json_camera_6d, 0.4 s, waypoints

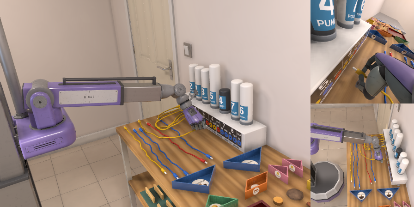R 235 130 1547, 30 77 57, 43 42 -80, 0, tips 19 37 105, 19 57 103, 7 32 70, -8 29 64, -17 31 56. Base. Camera 767, -11 -92 -38
{"arm": {"position": [0.235, 0.130, 1.547], "rotation": [0.850, -0.484, 0.208, 0.434, 0.418, -0.798], "gripper": 0.000, "thumb": [0.019, 0.037, 0.105], "index": [0.019, 0.057, 0.103], "middle": [0.007, 0.032, 0.070], "ring": [-0.008, 0.029, 0.064], "little": [-0.017, 0.031, 0.056]}, "base": [0.000, 0.000, 0.000]}

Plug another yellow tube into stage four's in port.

{"arm": {"position": [0.239, 0.132, 1.550], "rotation": [0.850, -0.485, 0.206, 0.433, 0.420, -0.798], "gripper": 0.000, "thumb": [0.019, 0.049, 0.095], "index": [0.021, 0.047, 0.097], "middle": [0.007, 0.032, 0.068], "ring": [-0.008, 0.028, 0.061], "little": [-0.016, 0.031, 0.055]}, "base": [0.000, 0.000, 0.000]}
